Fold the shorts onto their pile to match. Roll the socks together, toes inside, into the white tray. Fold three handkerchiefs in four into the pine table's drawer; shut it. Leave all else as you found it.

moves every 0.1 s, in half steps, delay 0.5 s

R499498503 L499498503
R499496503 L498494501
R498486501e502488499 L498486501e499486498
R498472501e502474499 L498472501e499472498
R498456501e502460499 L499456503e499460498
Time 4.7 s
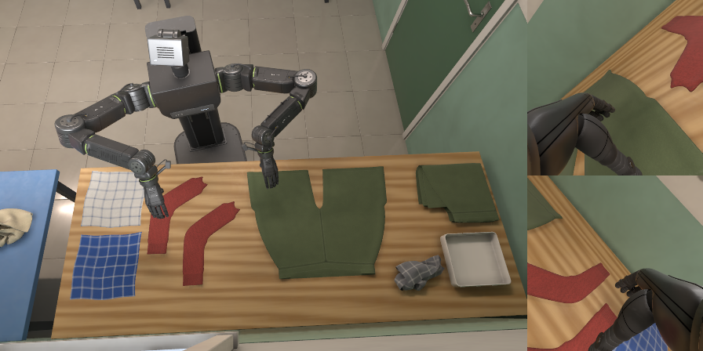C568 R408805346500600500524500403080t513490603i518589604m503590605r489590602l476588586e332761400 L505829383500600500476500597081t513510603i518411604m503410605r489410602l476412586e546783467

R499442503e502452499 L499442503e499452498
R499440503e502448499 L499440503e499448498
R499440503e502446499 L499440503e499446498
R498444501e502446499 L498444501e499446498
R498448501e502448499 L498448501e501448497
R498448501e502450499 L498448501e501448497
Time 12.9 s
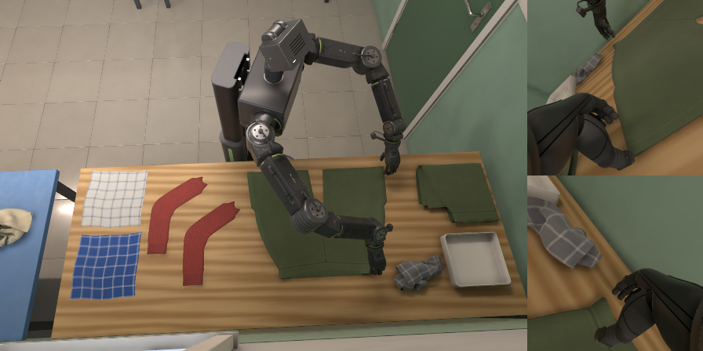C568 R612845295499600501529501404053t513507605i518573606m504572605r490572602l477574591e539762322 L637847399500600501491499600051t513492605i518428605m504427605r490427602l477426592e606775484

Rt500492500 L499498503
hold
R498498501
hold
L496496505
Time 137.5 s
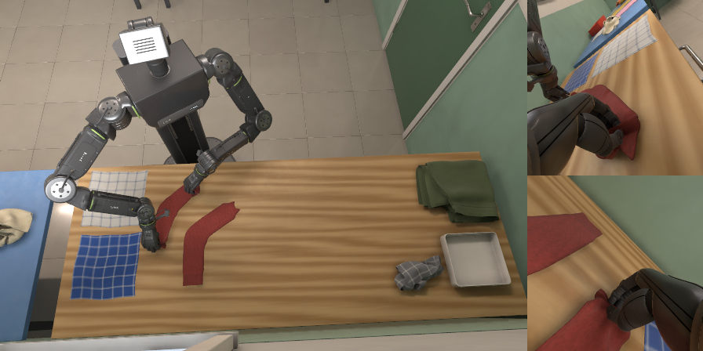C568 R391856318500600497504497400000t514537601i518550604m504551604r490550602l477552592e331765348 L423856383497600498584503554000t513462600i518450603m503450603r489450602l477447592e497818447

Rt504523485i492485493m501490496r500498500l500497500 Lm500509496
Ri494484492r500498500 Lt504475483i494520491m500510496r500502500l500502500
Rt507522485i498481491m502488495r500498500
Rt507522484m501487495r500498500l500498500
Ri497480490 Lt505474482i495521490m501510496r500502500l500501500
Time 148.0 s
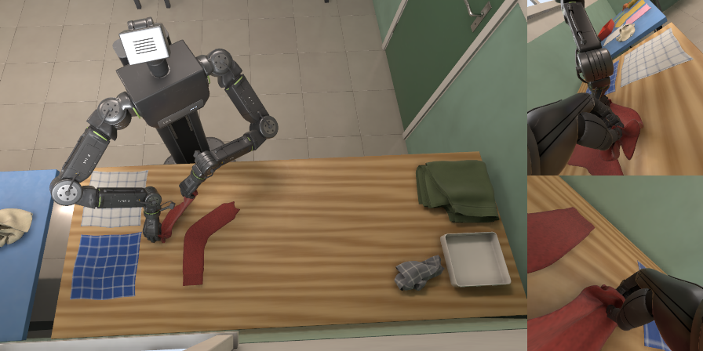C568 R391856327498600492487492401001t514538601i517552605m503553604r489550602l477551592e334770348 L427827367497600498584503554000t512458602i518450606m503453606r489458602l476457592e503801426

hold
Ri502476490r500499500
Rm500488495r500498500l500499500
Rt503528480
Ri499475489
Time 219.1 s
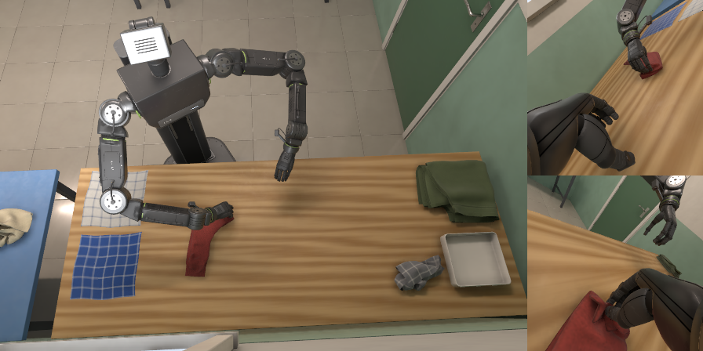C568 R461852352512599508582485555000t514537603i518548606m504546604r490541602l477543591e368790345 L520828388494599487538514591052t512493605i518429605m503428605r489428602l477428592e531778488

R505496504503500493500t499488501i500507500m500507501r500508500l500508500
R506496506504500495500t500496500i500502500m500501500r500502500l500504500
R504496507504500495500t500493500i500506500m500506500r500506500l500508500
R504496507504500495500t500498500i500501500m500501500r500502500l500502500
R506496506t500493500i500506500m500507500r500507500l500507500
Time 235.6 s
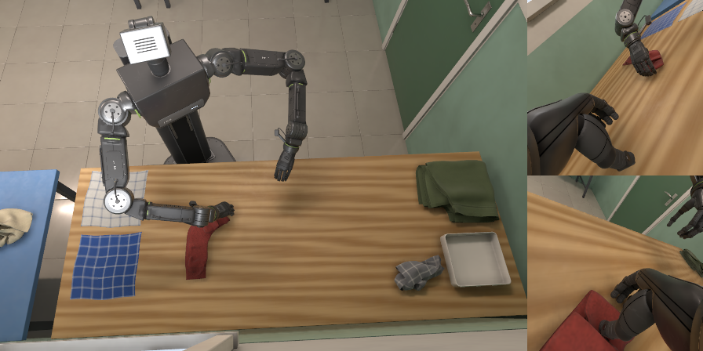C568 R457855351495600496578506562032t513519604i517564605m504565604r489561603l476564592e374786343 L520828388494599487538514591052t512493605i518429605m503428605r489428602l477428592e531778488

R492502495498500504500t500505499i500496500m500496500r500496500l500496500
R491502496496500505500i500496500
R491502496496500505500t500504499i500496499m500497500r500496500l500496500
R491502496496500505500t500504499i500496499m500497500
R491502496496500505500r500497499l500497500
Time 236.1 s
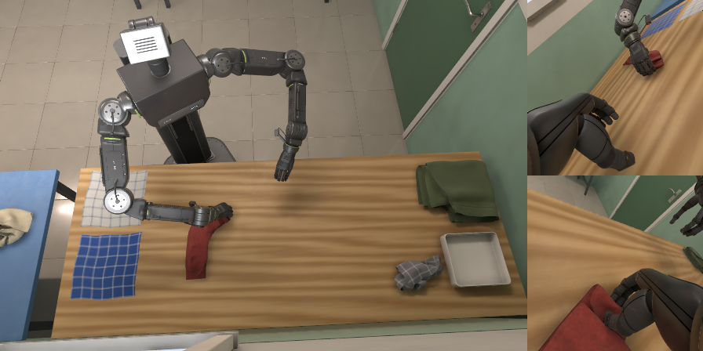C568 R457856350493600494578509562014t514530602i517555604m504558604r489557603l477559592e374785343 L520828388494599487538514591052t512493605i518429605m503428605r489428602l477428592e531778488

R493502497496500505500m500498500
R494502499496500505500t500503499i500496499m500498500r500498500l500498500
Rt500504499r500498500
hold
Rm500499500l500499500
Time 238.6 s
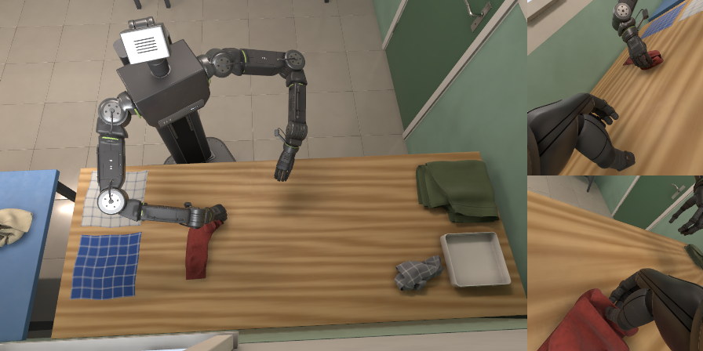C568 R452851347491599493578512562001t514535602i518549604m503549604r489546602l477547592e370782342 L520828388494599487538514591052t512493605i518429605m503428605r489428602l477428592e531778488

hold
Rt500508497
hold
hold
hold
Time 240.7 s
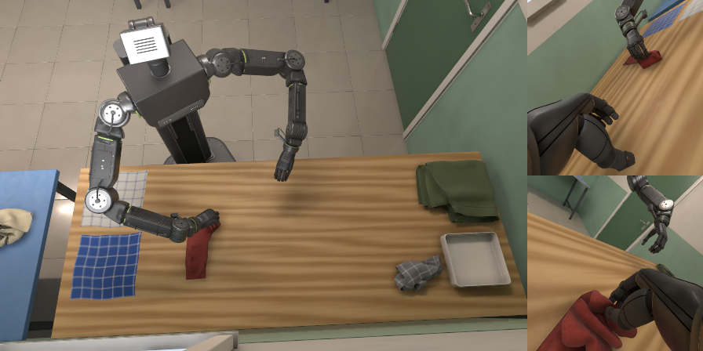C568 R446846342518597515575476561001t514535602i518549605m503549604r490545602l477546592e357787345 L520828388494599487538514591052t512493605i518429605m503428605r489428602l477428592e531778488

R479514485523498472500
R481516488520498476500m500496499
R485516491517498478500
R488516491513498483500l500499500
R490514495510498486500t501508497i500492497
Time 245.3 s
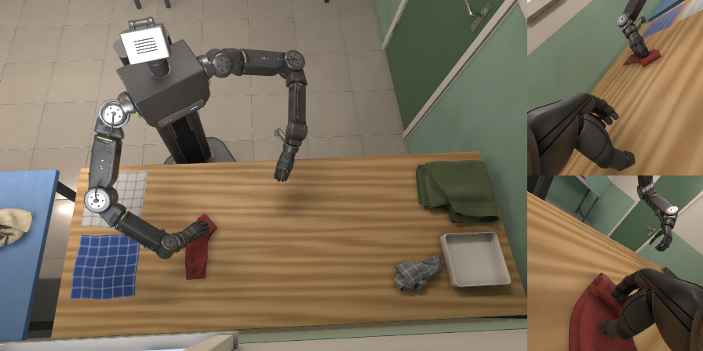C568 R434852331514598513570481569038t512517605i517567604m504567605r489563602l477565592e356788346 L520828388494599487538514591052t512493605i518429605m503428605r489428602l477428592e531778488

Ri500497500m500497500
Rm500497500
Ri500498500
Rm500498501
Rm500498500
hold
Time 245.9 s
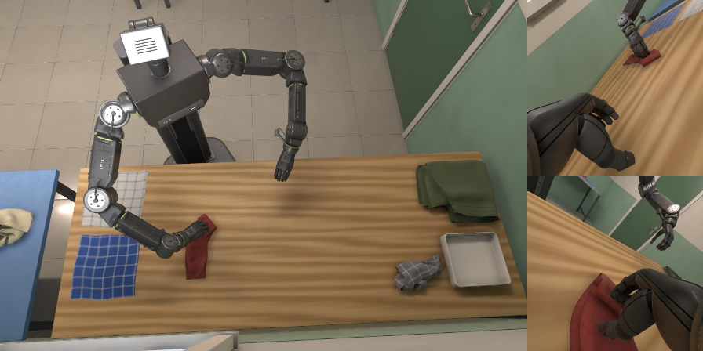C568 R434852331513598512570482569036t512516605i517564606m503565605r489564602l477565592e356788346 L520828388494599487538514591052t512493605i518429605m503428605r489428602l477428592e531778488

R496500498
R492498495
R490486492i500500499e499486494
R486472490498498501500
R486454490498494501500
R485442491497488502500i500501500m500501500
R483436492498484504500
R481438493498482504500
R483446492498484504500e502466487
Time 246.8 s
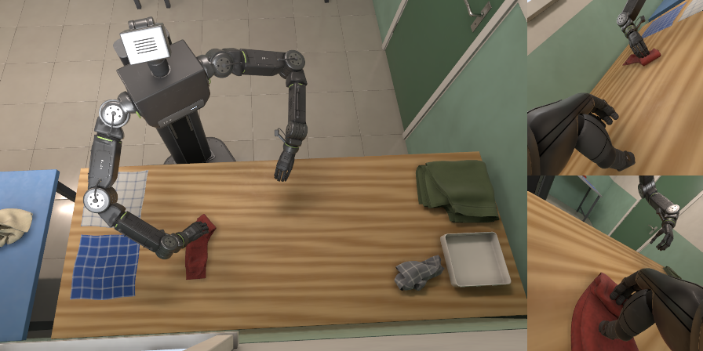C568 R433852330513598512570482569034t512516605i518562605m503562605r489564602l477565592e356787346 L520828388494599487538514591052t512493605i518429605m503428605r489428602l477428592e531778488

R485458495499488503500e502466487
R491474496498492501500e504474491
hold
R498494501500498500500
hold
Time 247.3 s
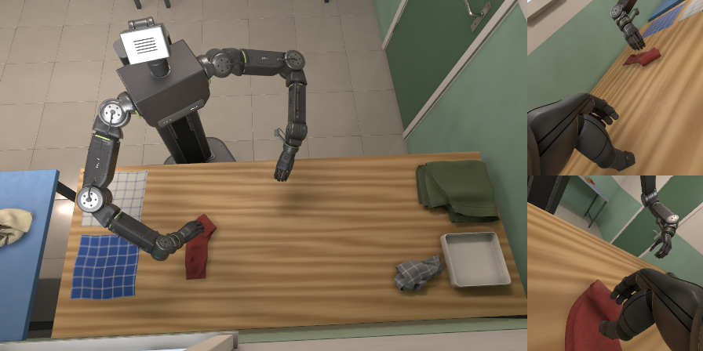C568 R430841328510599511565485575034t512516605i518563605m503563605r489564602l477565592e354781343 L520828388494599487538514591052t512493605i518429605m503428605r489428602l477428592e531778488

hold
hold
B501500497
B502499488
R498500501 B504499477
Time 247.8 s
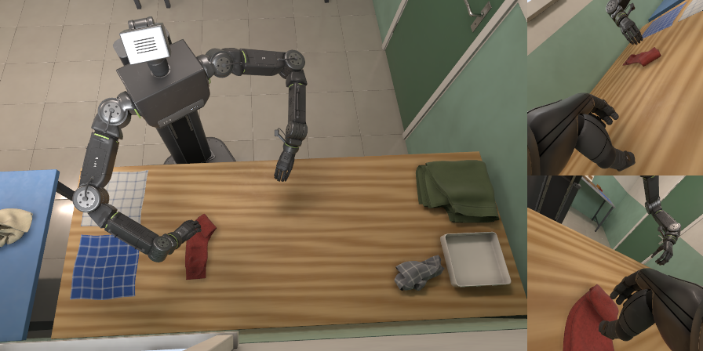C568 R428835327509599511560486578035t512516605i518563605m503563605r489564602l477565592e353776342 L520828388494599487538514591052t512493605i518429605m503428605r489428602l477428592e531778488

B507498465
B509497454
B511496444
B513496436
B514495430
B514494425
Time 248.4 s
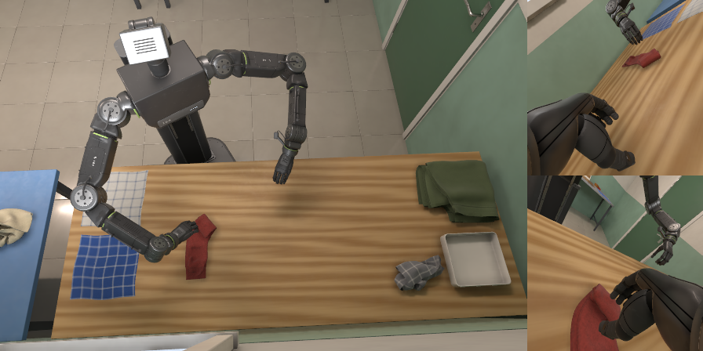C568 R424835326509599511563486576035t512516605i518563605m503563605r489564602l477565592e350776343 L518828384494599487541514590052t512493605i518429605m503428605r489428602l477428592e532778483

B515494421
B516495419
B515495420
B515495423
B514495428
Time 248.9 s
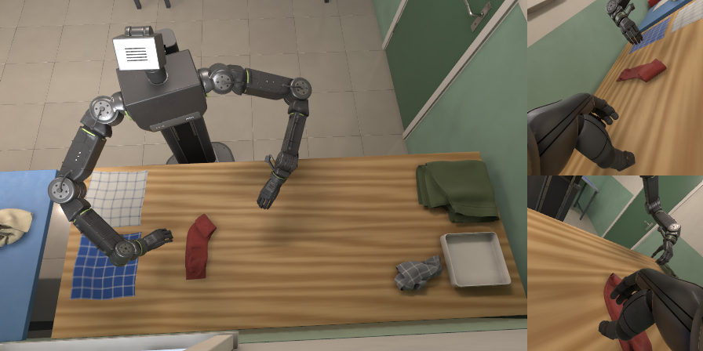C568 R397835318511599509578486561035t512516605i518563605m503563605r489564602l477565592e329776351 L502828355491599489559514579052t512493605i518429605m503428605r489428602l477428592e536778449

B513495434
B511496441
B510497450
B508497460
B506498471
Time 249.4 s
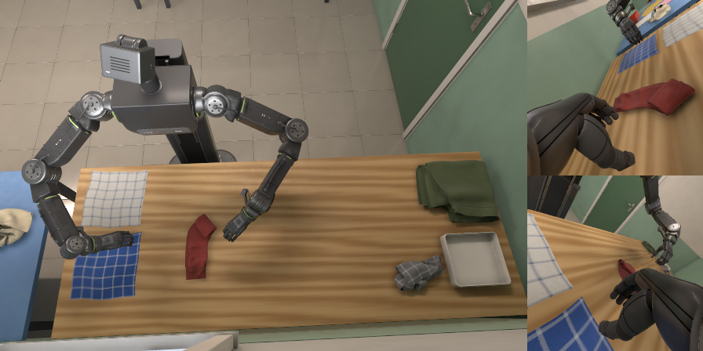C568 R359835318513599505592486536035t512516605i518563605m503563605r489564602l477565592e303776369 L470828324488599492580514559052t512493605i518429605m503428605r489428602l477428592e530778404

B503499483
hold
hold
hold
hold
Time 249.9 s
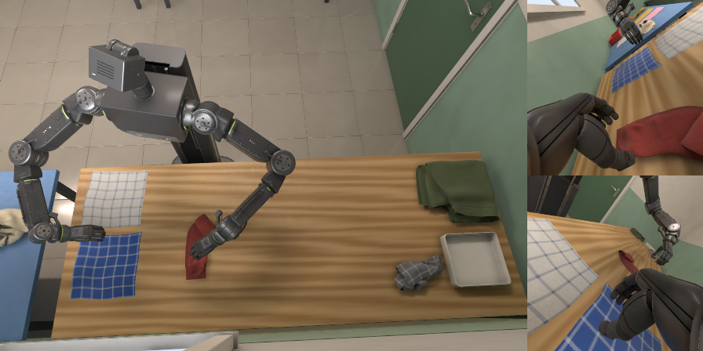C568 R333835325514599502598486517035t512516605i518563605m503563605r489564602l477565592e288776386 L442828308487599495590514541052t512493605i518429605m503428605r489428602l477428592e517778374

hold
hold
hold
L503504520498496501500
L506508536498492501500
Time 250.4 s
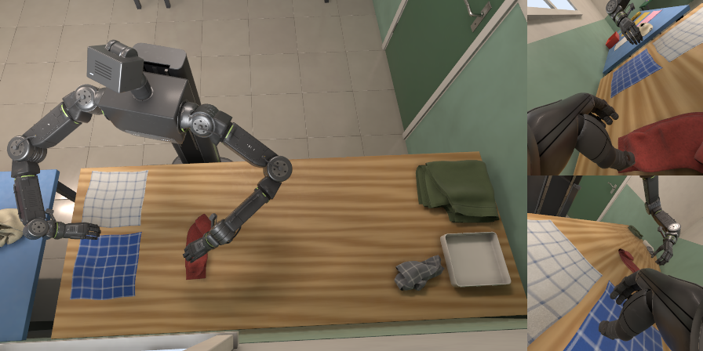C568 R329835327514599502598486514035t512516605i518563605m503563605r489564602l477565592e286776389 L438828306487599495591514539052t512493605i518429605m503428605r489428602l477428592e515778370

L508514554498490501500
L508516566499488503500
L508520575499486503500
L509522579498484504500
L510526581498482504500
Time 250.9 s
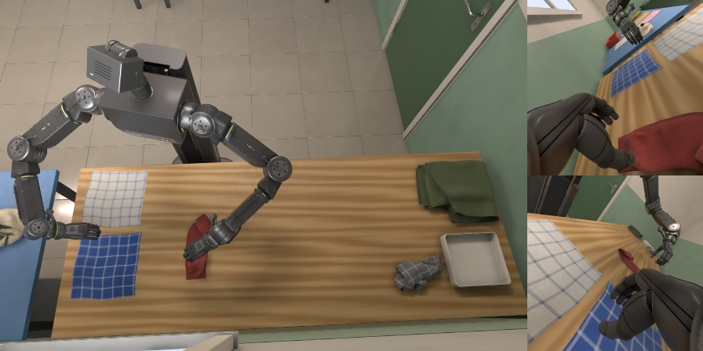C568 R329835326514599502598486514035t512516605i518563605m503563605r489564602l477565592e286776389 L438828306487599495591514539052t512493605i518429605m503428605r489428602l477428592e515778370

L510528581499480506500
L508530577497478507500
L507534573497476507500
L507546569497478507500
L508554563495482508500
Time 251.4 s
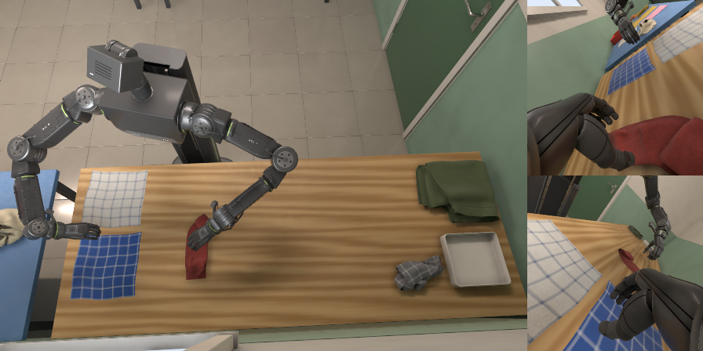C568 R329835326514599502598486514035t512516605i518563605m503563605r489564602l477565592e286776389 L440832319486599492587516548052t512493605i518429605m503428605r489428602l477428592e521771378

L507556550494486506500
L505552535496490505500
L504544518
L502536511
L500528504
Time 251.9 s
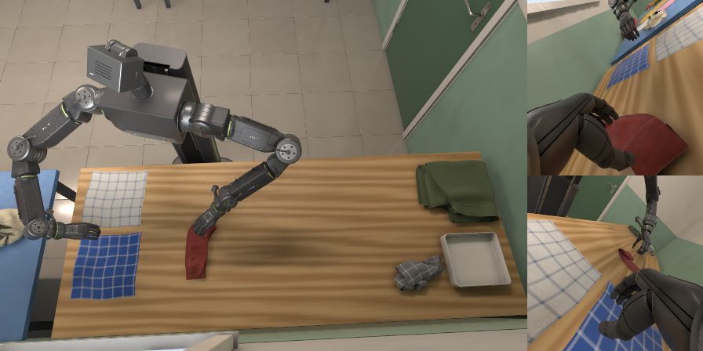C568 R329835326514599502598486514035t512516605i518563605m503563605r489564602l477565592e286776389 L442839335484598487577520561052t513493605i518429605m503428605r489428602l477428592e525766385

L501522502
L501518502
L501514502
hold
hold
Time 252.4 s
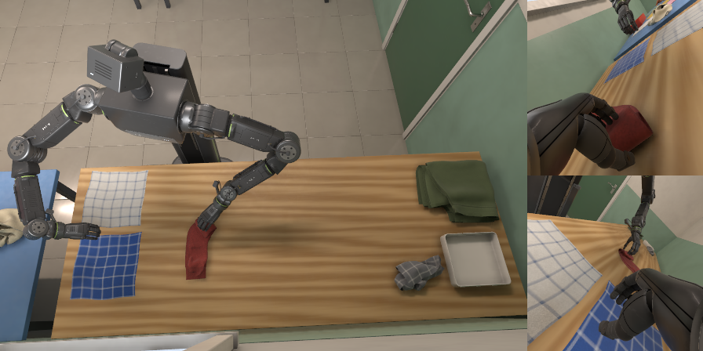C568 R329835326514599502598486514035t512516605i518563605m503563605r489564602l477565592e287776389 L442851341482597484572524565052t513493605i518429605m503428605r489428602l477428592e524774390

hold
L500504500498500501500t501499500i500502500m500502500r500501500l499499499
L500504500497500502500t501495500i500503500m500501500r500506500l499504499
L499504498496500505500t501490500i500505500m500502500
L496504498496500505500i500505500m500502500l500504499
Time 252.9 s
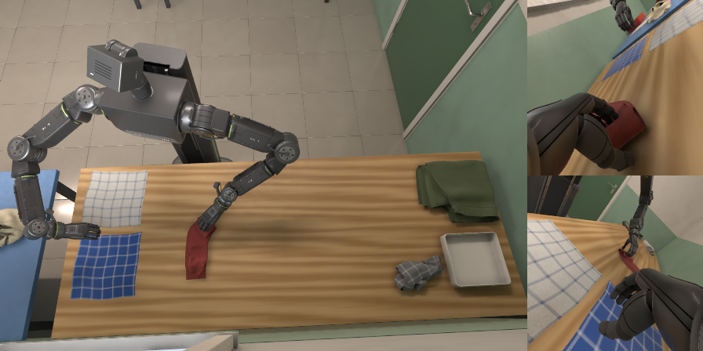C568 R329835326514599502598486514035t512516605i518563605m503563605r489564602l477565592e287776389 L442854341482597484572524565052t512493604i518428605m503428605r489428602l477428592e524776390

L496504498496498505500t501488499i500506500m500504500r500503500l500502499
L496502498494498506500t500494499i500506500m500504500r500504500l500504500
L496502498494500506500t500491499i500508500m500506500r500505500l500504500
L496500498493500507500t500493499i499508500m500506500r500506500l500505500
L496500498493500507500t500493499i499507499m500505500r500505500l500504500
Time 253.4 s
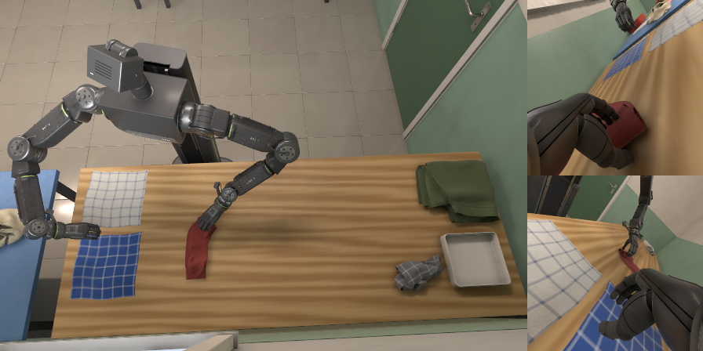C568 R329835326514599502598486514035t512516605i518563605m503563605r489564602l477565592e287776389 L442854341481597483572526565046t513488604i518431605m503429605r489433602l477432592e524777391

L497500499494500509500t500494499i500507499m500505500r500506500l500505500
L497500499492500510500t500494499i500507499m500505500r500505500l500505500
L497502499492500510500
L494502499488500512500t500495499i500506499m500504499r500504500l500504500
L496502498487500513500m500504499r500504500
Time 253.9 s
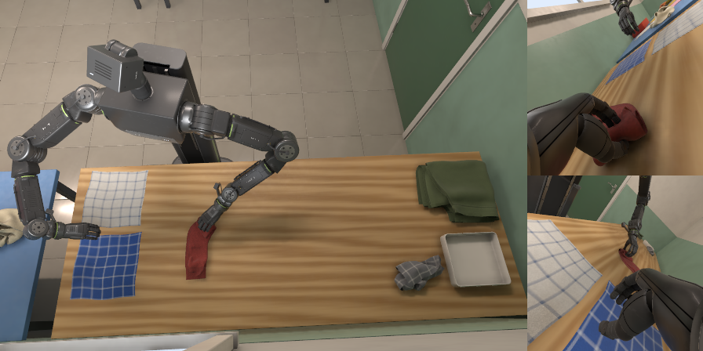C568 R329835326514599502598486514035t512516605i518563605m503563605r489564602l477565592e286776389 L441854340477595479570532564026t513476603i518439605m503436605r489439602l477437592e523780394

L496502498486500516500t500495499i500505499r501504500l500503500
L500502500486500516500m500503500
L500502500488498512500i500505499r500503500l500502500
L501502502492498510500t500495499m500502500
Li500505499m500502500r500503499
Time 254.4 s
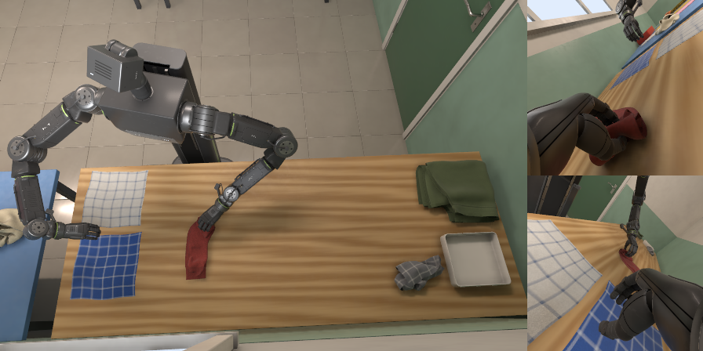C568 R329835326514599502598486514035t512516605i518563605m503563605r489564602l477565592e287776389 L440854339470591473568541561015t513471603i518444605m503442604r489444602l477444592e522785401

L500502500497500502500m500503500l500501500
Lt500495499i500505499r500503499l500502500
L500500500t500494498i499506499r500503500
Lm500503499
Lr501503500
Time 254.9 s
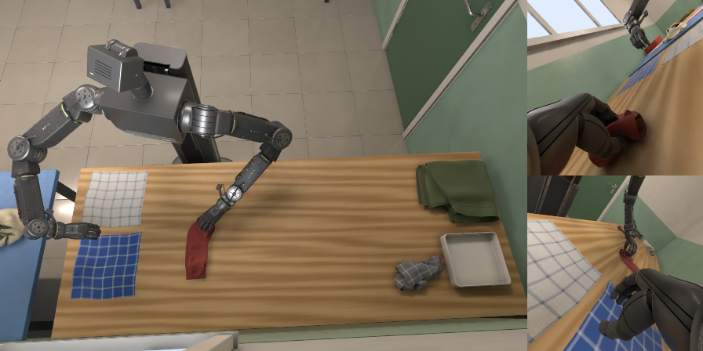C568 R329835326514599502598486514035t512516605i518563605m503563605r489564602l477565592e287776389 L439854339462586465563552558012t513470603i518446605m503444605r489447603l476447592e517795414

Lt500494498i500506498l500501500
Lr500503499
hold
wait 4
L497496499507498496500
L492490495513496490500
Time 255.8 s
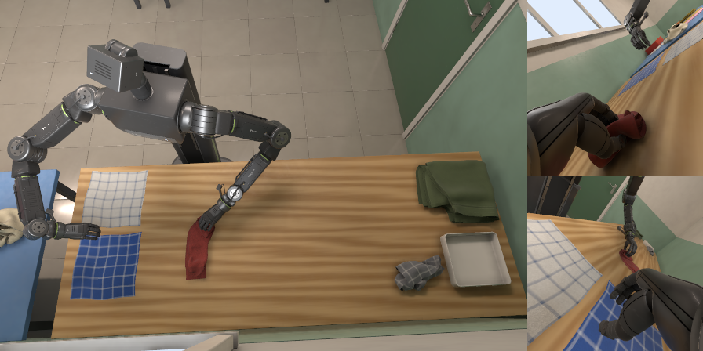C568 R329835326514599502598486514035t512516605i518563605m503563605r489564602l477565592e287776389 L439854338461585464563552557010t513469603i518447605m503446605r489449603l476450592e516796416

L489484493517494482500e539432389
L490480492520492478500e533420371
L495478491523492476500
L498480492523490476500
L498482492526488474500
L495484491526486474500
L491484489529486475500
L489486486529486478500
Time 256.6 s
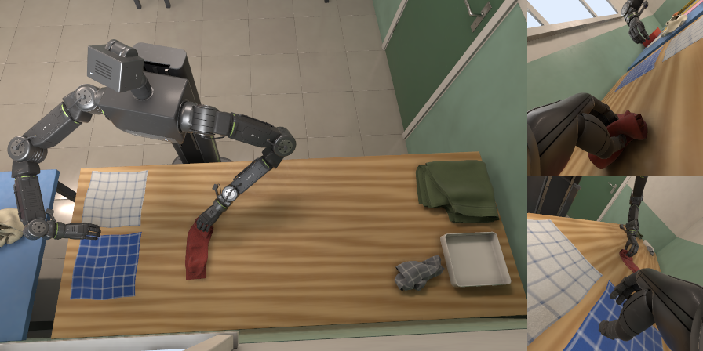C568 R329835326514599502598486514035t512516605i518563605m503563605r489564602l477565592e287776389 L437852337469591471565542563010t513469603i518447605m503447605r489450603l476450592e521787401

L486486485529486478500
L488488484529486478500
L488490484527486479500
L489492483528484480500i500505499
L489494483527482483500
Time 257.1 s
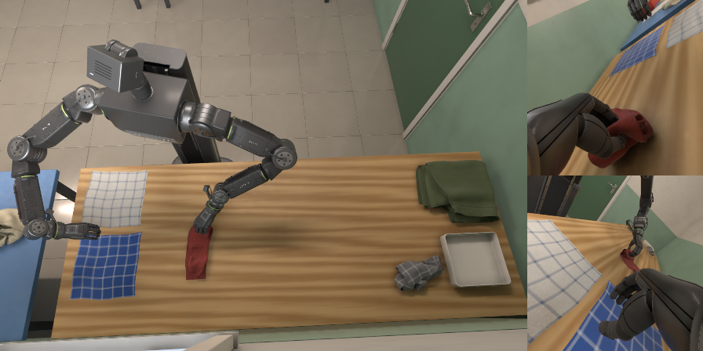C568 R329835326514599502598486514035t512516605i518563605m503563605r489564602l477565592e286776389 L437849335488598487564518575010t513470603i518448605m503447604r489450603l476450592e521780385

L491496482527480483500m500502500
L493498481528478485500t501493498
L493498481530478484500i500505499r501502500e458518451
L494498483528478485500l501501500e460506447
L495498484527480486500t501492498i499506499e463496448
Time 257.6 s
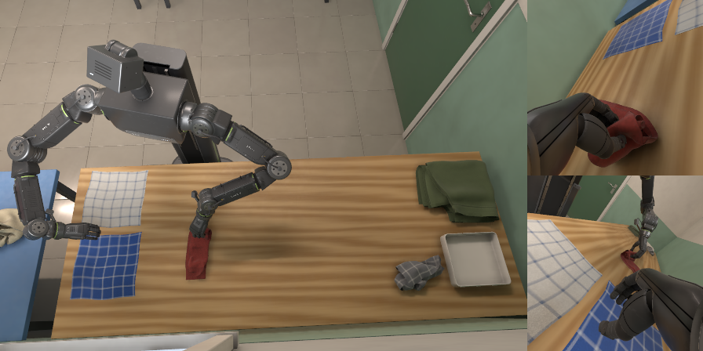C568 R329835326514599502598486514035t512516605i518563605m503563605r489564602l477565592e286776389 L435847332504600507556492583009t513470603i518448605m503447604r489450603l476450592e515786377

L496498486520484487500i499506498m500502499r500502499e469494458
L496498490515486491500l500501500e475494466
L499498494510492494500t501491497i500506498m500503499r500503499l500501500
hold
hold
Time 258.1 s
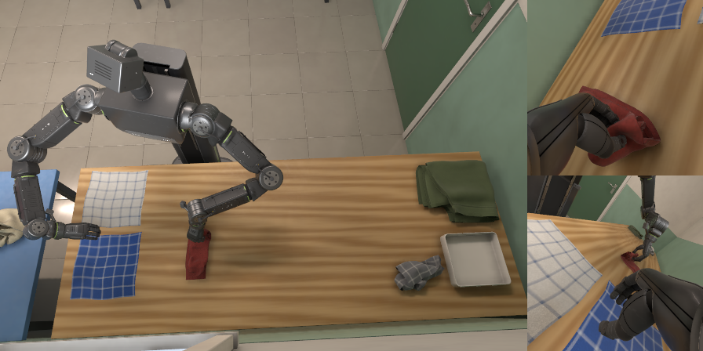C568 R329835326514599502598486514035t512516605i518563605m503563605r489564602l477565592e286776389 L434847328513594532539466586009t513470603i518449605m503448605r490451603l477450592e506791365

hold
hold
hold
L501500502
hold
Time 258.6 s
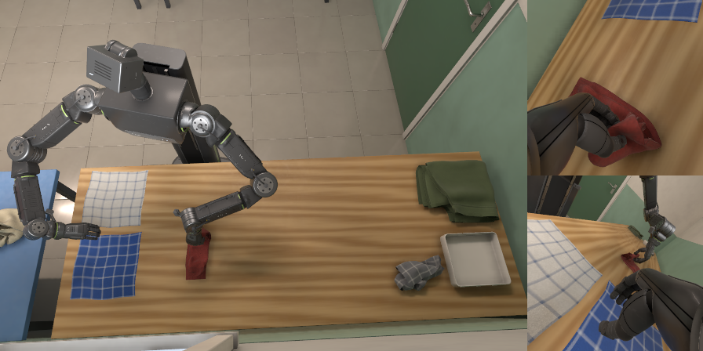C568 R329835326514599502598486514035t512516605i518563605m503563605r489564602l477565592e286776389 L433846327515590542530456584008t513470604i518449605m503449604r490452602l477451592e503790361

L503500501
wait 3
L499502498504494500500e493494488
L498502492511490498500e488486477
L499504487518486496500e481480465
L498506482522484494500e475476459
L499506479524482493500e471474457
L498506478526480493500e468472456
L499506479526478493500e468474459
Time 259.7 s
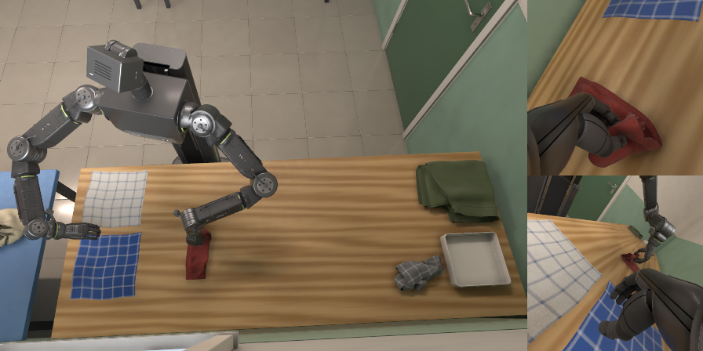C568 R329835326514599502598486514035t512516605i518563605m503563605r489564602l477565592e286776389 L434847327515589542530455584008t513470604i518449605m503449604r490452602l477452592e503789361

L499508479525478494500e465478463
L501508478523480495500e467484469
L500510477521482496500e466488472
L500510477522484498500e468490475
L498510478521484499500e466494476
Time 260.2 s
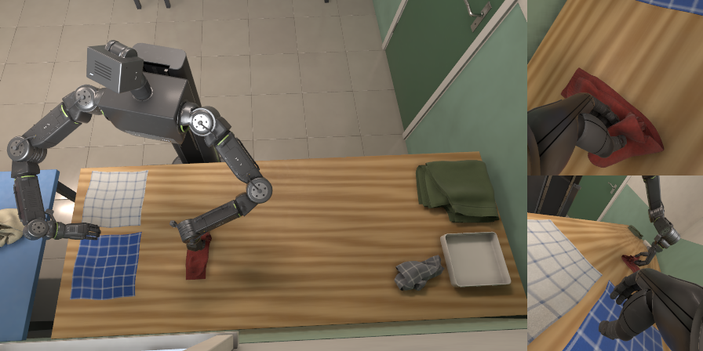C568 R329835326514599502598486514035t512516605i518563605m503563605r489564602l477565592e286776389 L433848323512580559517440578008t513470604i518449605m503449604r490452602l477452592e497783351

L498510482518486498500e471492480
L501508486513488499500e473498484
Le484496489
hold
L500500500500498500500
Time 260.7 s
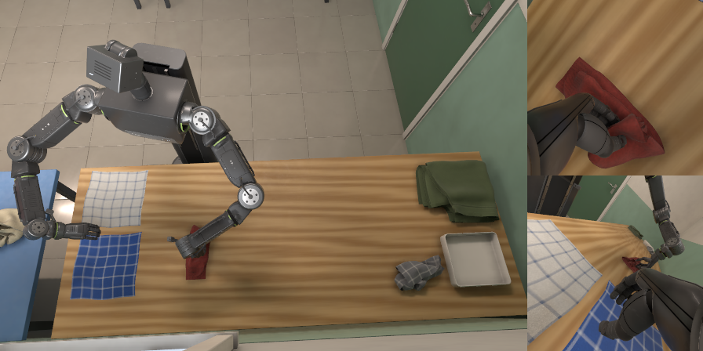C568 R329835326514599502598486514035t512516605i518563605m503563605r489564602l477565592e286776389 L433850319505569572505427569008t513470604i518450605m503449604r490452602l477452592e491781346

hold
hold
hold
L501498502494500499500
L502498499490498499500e507488500
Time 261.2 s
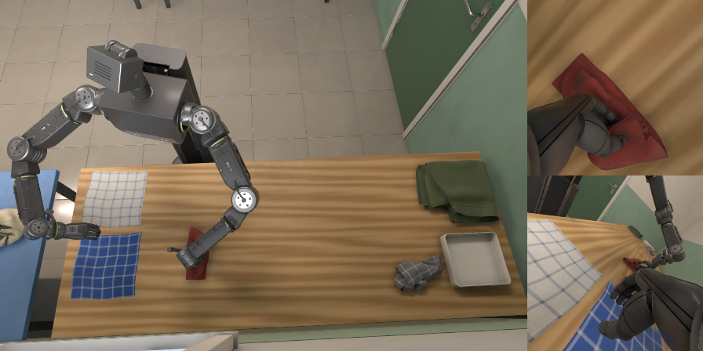C568 R329835326514599502598486514035t512516605i518563605m503563605r489564602l477565592e286776389 L432851316500562579500421562008t513470603i518450605m503449604r490452602l477452592e487780343

L501500497484498501500t501492498
L502500496481496500500e511480498
L501500494478496499500t501495499i500503499m501500500r500499500l500499500e513476499
L501498494477496500500t500501500i500499500m500498501r500496500l500495500e512472497
L501498494474498500500t500507501i500494501m500495501r500491500l500493500
L501498494472498501500t500505500i500497500m500498500r500494500
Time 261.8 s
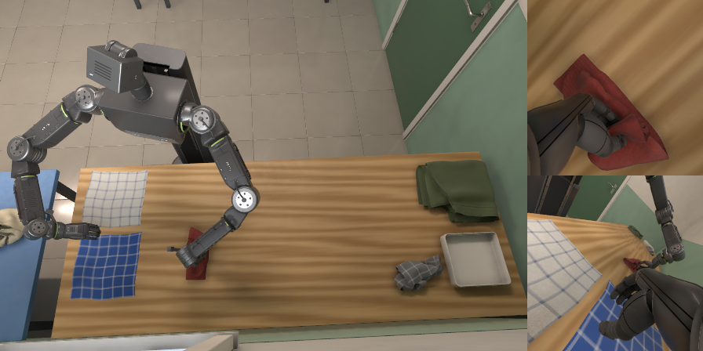C568 R329835326514599502598486514035t512516605i518563605m503563605r489564602l477565592e286776389 L432851315499565576499424565008t513470604i518450605m503449604r490452602l477452592e488779343

L500498493471498499500t500510500i500492500m500492500r500492500l500492500
L502498492469498500500t500504500i500499500m500499500r500499500l500497500
L502498492468500498500t500509500i500494500m500494500r500494500l500493500
L502498492467500499500t500503500i500498500m500498500r500498500l500497500
L501498490464500499500t500506500i500492500m500492500r500492500l500492500
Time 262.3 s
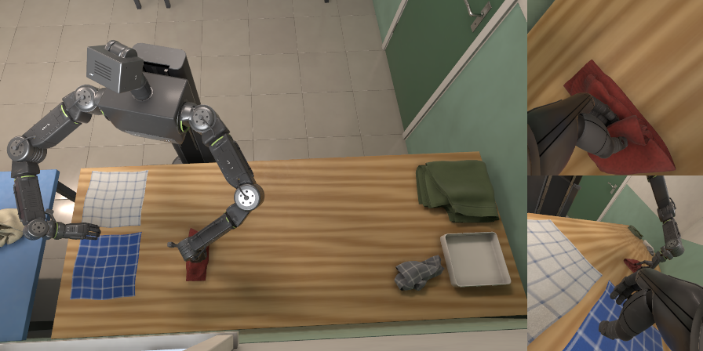C568 R329835326514599502598486514035t512516605i518563605m503563605r489564602l477565592e286776389 L432852314498576565497435576015t513474604i518446606m503446605r490447602l477446592e491774343

L501496490462500500500t500501500i500498500m500498500r500498500l500498500
L501494490461500498500t500505500i500493500m500493500r500493500l500493500
L501492490462500500500t500502500i500498500m500498500r500498500l500498500
L500488496465500500500t500507500i500493500m500493500r500493500l500493500e510500508
L500484500469500500500t500503500i500498500m500499500r500498500l500498500
